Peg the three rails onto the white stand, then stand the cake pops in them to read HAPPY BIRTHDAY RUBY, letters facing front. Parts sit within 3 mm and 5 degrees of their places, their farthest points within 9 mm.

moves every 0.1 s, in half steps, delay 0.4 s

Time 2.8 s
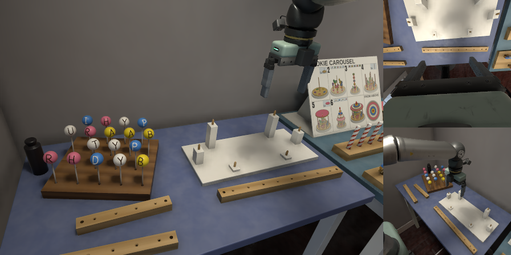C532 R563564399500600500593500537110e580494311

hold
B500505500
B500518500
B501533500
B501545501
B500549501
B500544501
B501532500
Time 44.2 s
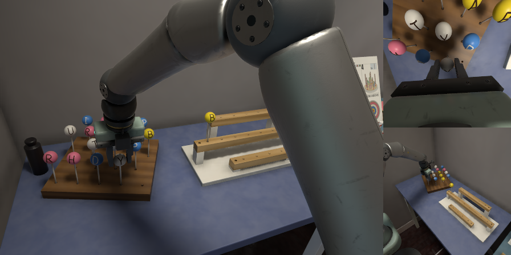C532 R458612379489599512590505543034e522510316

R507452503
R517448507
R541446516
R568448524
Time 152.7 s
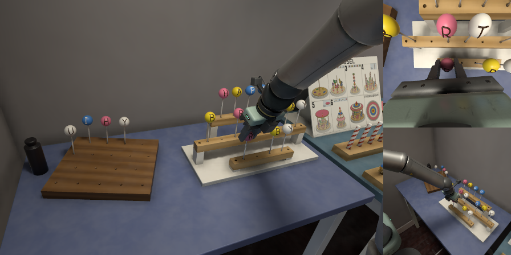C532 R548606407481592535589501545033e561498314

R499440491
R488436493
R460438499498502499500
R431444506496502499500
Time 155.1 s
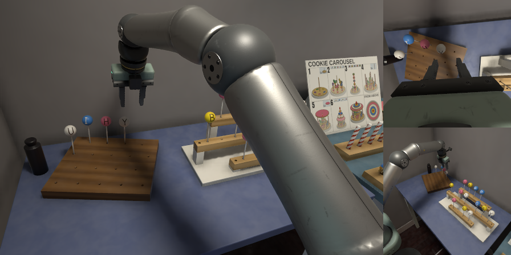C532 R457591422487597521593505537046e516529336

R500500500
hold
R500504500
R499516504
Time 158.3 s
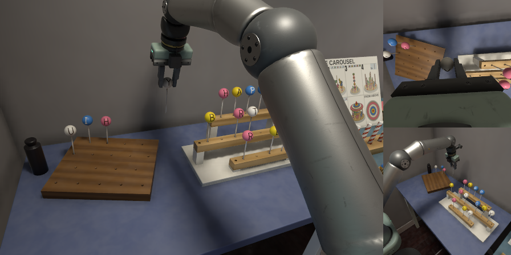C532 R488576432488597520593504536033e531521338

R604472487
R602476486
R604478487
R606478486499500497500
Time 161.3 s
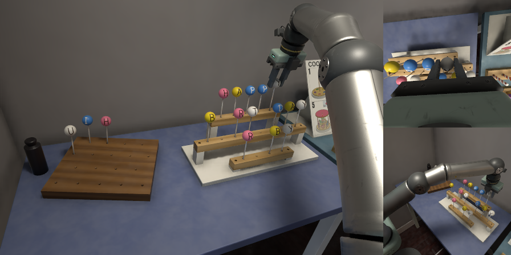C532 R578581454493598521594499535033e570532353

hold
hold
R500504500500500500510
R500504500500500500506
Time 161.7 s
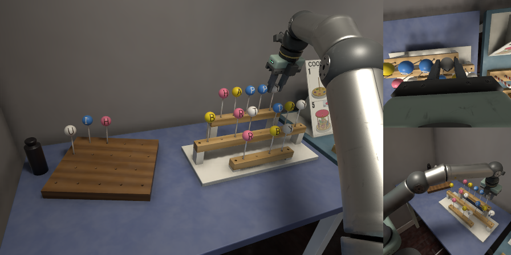C532 R578585454493598521594499535033e570531352

hold
R500498500
R501484498
R501460496
R498442493
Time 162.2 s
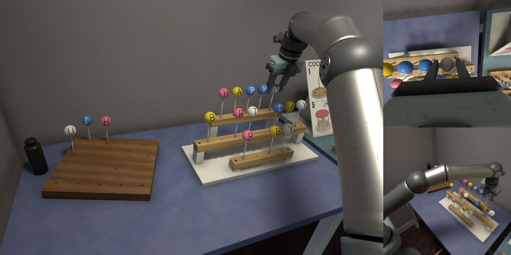C532 R578586454493598521594499535039e570531352

R489438489
R466442483502498501500
R435452473
R412466466501498503500
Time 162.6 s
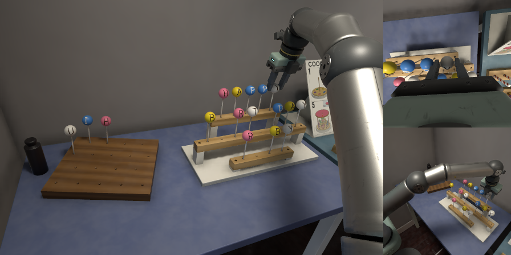C532 R578581454493598521594499535039e570531352

R400480463501496503500
R396490464501496503500
R394496463503496503500
R393502465
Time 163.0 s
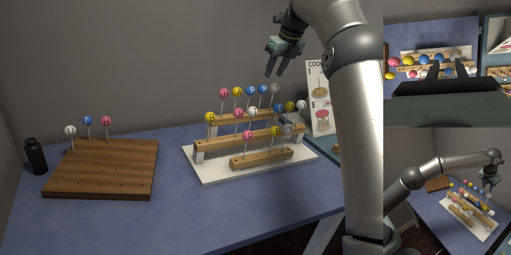C532 R570569450492597522593499536039e567525348

R394504463503496503500
R393508465503496503500
R395510466503496503500
R395514468503496503500
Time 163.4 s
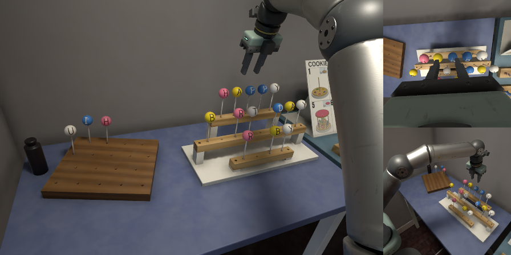C532 R548566442490597523592501539039e557514338

R395516466503496503500
R393516465503494503507
R395518468503494503500
R395520468503496503500
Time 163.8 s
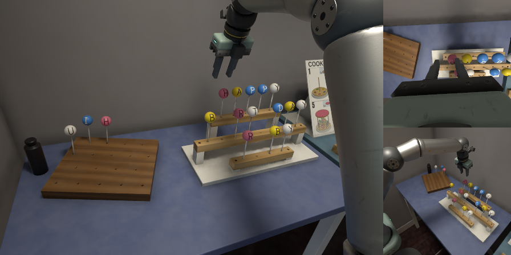C532 R524568434487596525591502541039e549509330

R397520466503496503500
R395520466503496503500
R396522468503496503500
R396524470503494503500
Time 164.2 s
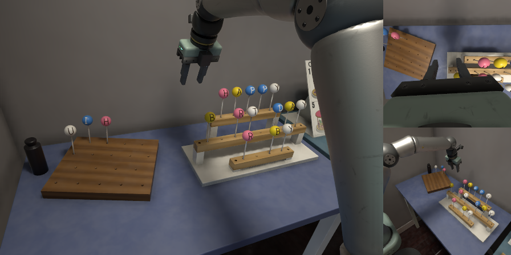C532 R501572426484595527589503545046e542508326

R396524470505494504500
R394522469505496504500
R394524469503496503500
R395526472503496503500
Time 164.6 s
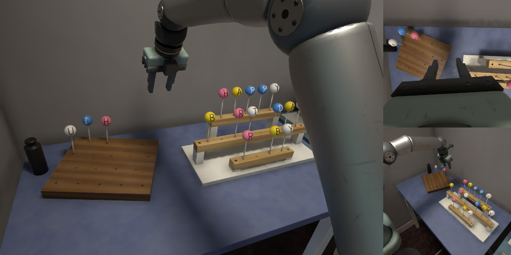C532 R478576419481594528588504547046e533509324

R397526473
R396528475503498503500
R395534477503496503500
R403542484
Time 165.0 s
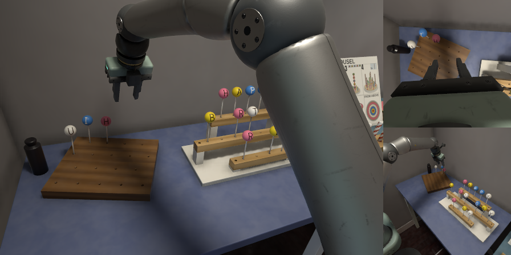C532 R454581412477593530586504551046e523514324

R411550491501498503500
R434552500501498503500
R462548509
R483534511
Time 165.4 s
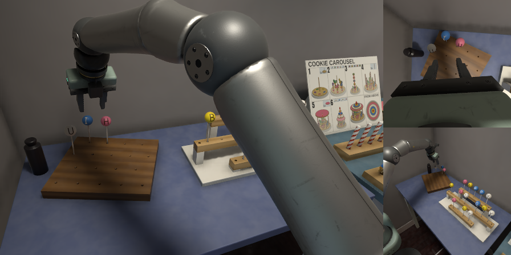C532 R431588407475592532585505553046e509524325

R493518506
hold
hold
hold
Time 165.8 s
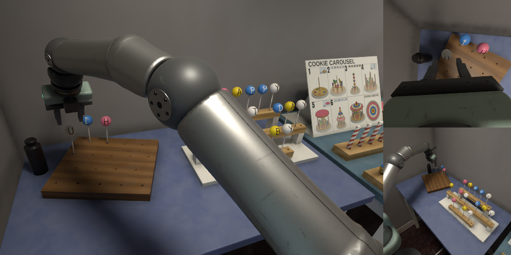C532 R416599406474591532584505553046e499538328

R496514505
R491530512
R490538515
R490534513502500501497
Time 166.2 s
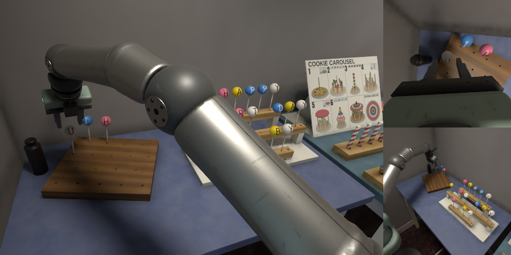C532 R415601407474591532584506554046e498540329

R492530510502500501496
R493524508
R496512505500500500497
hold
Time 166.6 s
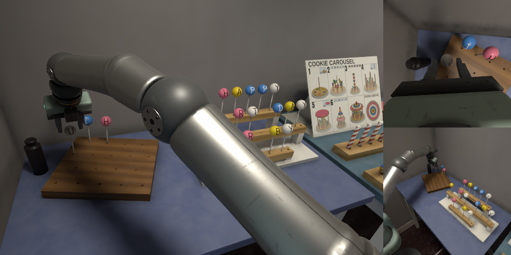C532 R414607409474591532584506554046e497545331

R500500500500498500497
hold
R500500500500500500497
hold
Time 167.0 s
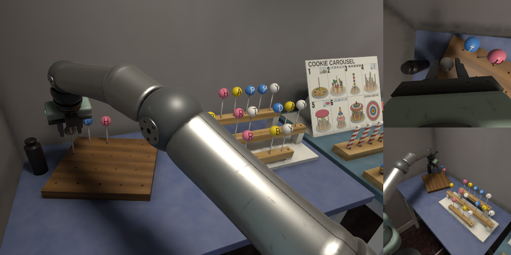C532 R413612411474591532584505554039e495549332

R500496500500500500497
R500480500
R502462501
R511448500
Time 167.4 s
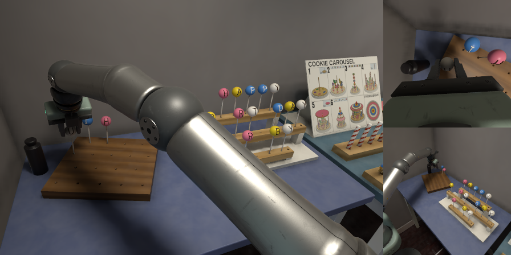C532 R413612411474591532584505554033e495549332

R524440499500502500500
R552434499
R578436498498502499500
R593442498498504499500
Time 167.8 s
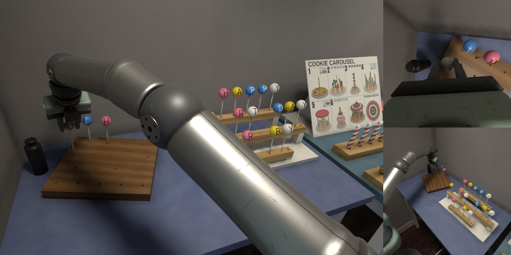C532 R413606411474591532584505554032e496548332

R598452495
R600456496501502498500e560422467
R602458497501504498500
R602462497499504497500
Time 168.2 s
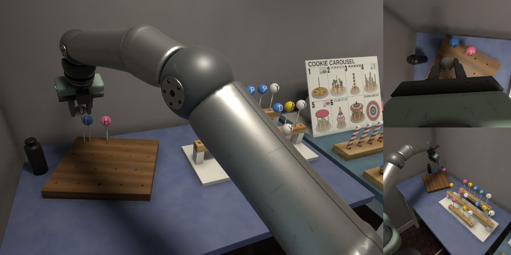C532 R426592411474591532585505553032e504533329

R604462497499504497500
R601464499499504497500
R602464497499504497500
R603464499499504497500
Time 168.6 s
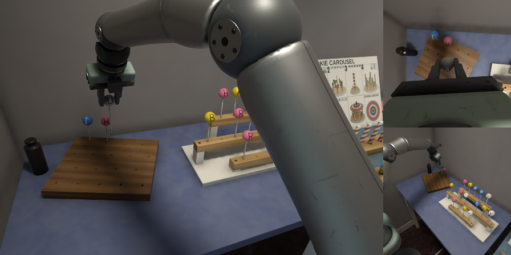C532 R448582410475591533586505551032e518515322

R605464500501504498500
R603464499500504500500
R605466500498506499500
R605470500499506497500
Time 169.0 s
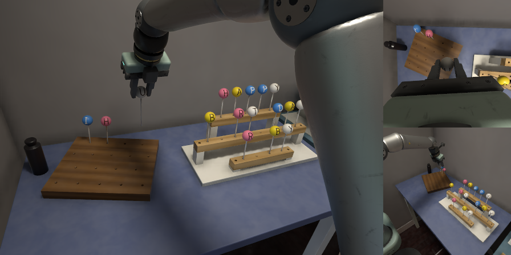C532 R471574409478591534588504548032e531505316

R605472500
R606476503501504498500
R608484503499506497500
R610492504499504497500
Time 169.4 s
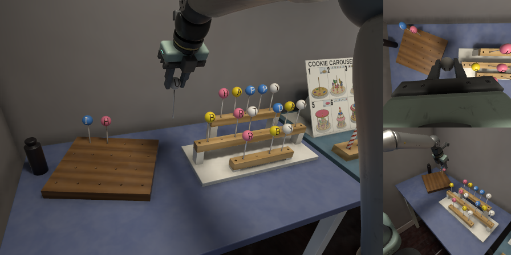C532 R495567409479592534589503545032e543498309

R609498506501504498500
R609510508501504498500
R606522509499504497500
R600538509499504497500
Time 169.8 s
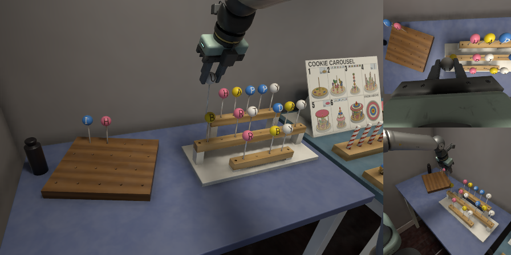C532 R518562410482592535591502542032e551495303

R591554510500504500500
R577572506500504500500
R561586504
R540598501501502498500
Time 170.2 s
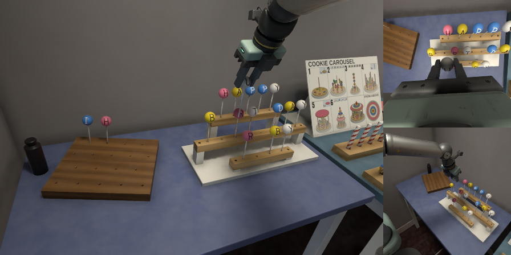C532 R542565411484592536592501539032e557494302

R526600499501502498500
R511582498
R505556498500502500500
R501530498
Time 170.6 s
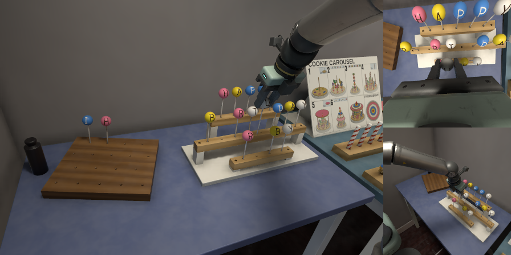C532 R558582412485592536593501537032e560495306

R500510500
hold
hold
R500500500
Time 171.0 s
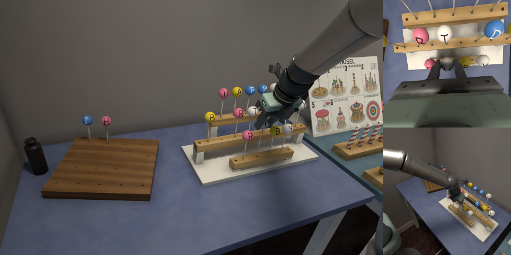C532 R560598412486592536593501536032e561498313

R500502500
R500508500501500498500
R498514499
R498518499
R501520498
R501522498
